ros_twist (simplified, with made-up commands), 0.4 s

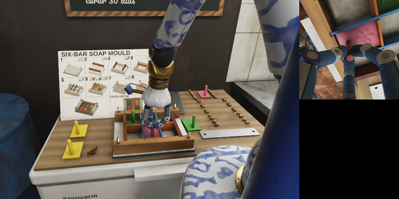R 360 220 955, 8 8 -99, 66 -75 -1, 6, tips 0 -10 145, 10 6 145, -9 5 145. Base. Camera -184 301 1336, 88 -11 -46, -12 -99 1

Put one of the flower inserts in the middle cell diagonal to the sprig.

twist: {linear: {x: 0.001, y: 0.002, z: -0.051}, angular: {x: 0.00, y: 0.00, z: 0.00}}
gripper: {position: 0.007}
thumb: {thumb_x: 0.000, thumb_y: 0.000, thumb_z: 0.000}
index: {index_x: 0.000, index_y: 0.000, index_z: 0.000}
middle: {middle_x: 0.000, middle_y: 0.000, middle_z: 0.000}
cmd_vel: {linear: {x: 0.000, y: 0.000}, angular: {z: 0.000}}
